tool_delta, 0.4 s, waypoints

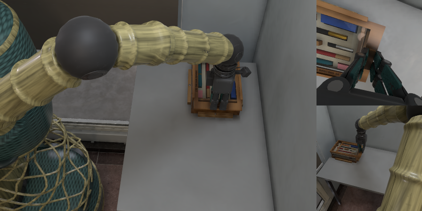R 181 975 781, -1 100 -1, -7 -1 -100, 15. Camera 1074, -1 78 62, 100 1 0

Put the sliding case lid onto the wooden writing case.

R500465499501500500485
